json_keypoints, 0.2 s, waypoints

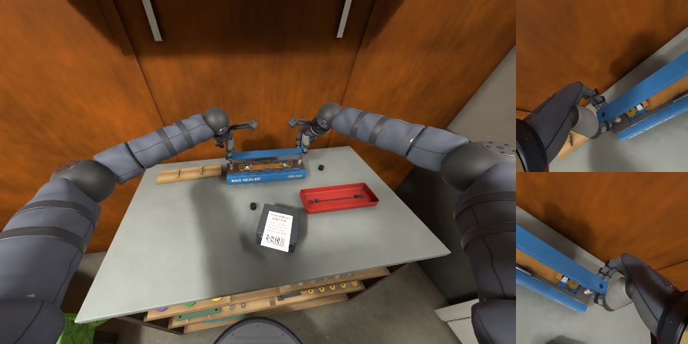R 712 -182 129, 0 1 -100, 99 10 0, 25, tips 15 27 124, 24 66 125, 7 67 125, -10 43 56, -22 41 51. L 681 111 131, 0 1 -100, -99 -10 0, 25, tips 15 -26 124, 24 -66 125, 6 -66 125, -10 -42 56, -22 -42 51. Base. Head 0 43. Camera 133 0 547, 73 0 -68, 0 -100 0
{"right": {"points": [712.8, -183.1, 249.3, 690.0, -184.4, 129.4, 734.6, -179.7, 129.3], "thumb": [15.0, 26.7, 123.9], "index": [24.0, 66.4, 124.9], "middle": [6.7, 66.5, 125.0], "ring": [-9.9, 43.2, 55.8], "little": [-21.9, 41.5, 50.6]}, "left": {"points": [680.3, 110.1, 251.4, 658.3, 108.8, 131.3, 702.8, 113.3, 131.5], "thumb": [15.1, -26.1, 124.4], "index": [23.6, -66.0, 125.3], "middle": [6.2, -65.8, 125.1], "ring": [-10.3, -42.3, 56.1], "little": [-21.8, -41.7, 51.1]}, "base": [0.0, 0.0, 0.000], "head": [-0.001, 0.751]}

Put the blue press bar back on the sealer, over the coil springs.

{"right": {"points": [712.7, -182.8, 229.3, 696.9, -183.6, 109.4, 727.7, -180.5, 109.3], "thumb": [16.9, 45.3, 118.3], "index": [22.6, 57.1, 122.3], "middle": [6.1, 57.2, 121.4], "ring": [-10.0, 42.5, 56.1], "little": [-21.5, 41.5, 50.6]}, "left": {"points": [680.6, 110.1, 231.4, 665.4, 109.6, 111.4, 695.7, 112.5, 111.4], "thumb": [17.1, -46.5, 118.4], "index": [22.5, -57.2, 123.1], "middle": [6.3, -56.5, 121.8], "ring": [-10.0, -41.7, 56.2], "little": [-21.4, -41.7, 51.0]}, "head": [0.001, 0.751]}
